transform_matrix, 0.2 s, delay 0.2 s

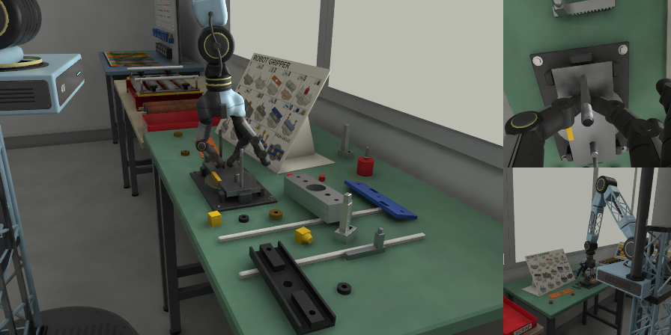R 520 -33 60, 6 0 -100, 100 -2 6, 6, tips 0 -15 175, 30 97 176, 0 14 178, -30 98 176. Base. Camera 371 -1009 423, 20 91 -36, 98 -21 1
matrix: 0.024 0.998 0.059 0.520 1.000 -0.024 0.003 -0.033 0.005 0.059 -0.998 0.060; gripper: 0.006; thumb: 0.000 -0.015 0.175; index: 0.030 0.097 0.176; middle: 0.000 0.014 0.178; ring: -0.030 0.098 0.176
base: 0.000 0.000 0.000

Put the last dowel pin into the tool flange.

matrix: 0.024 0.998 0.060 0.520 1.000 -0.024 0.004 -0.033 0.005 0.060 -0.998 0.060; gripper: 0.008; thumb: 0.000 -0.016 0.175; index: 0.030 0.098 0.176; middle: 0.000 0.015 0.178
base: 0.000 0.000 0.001
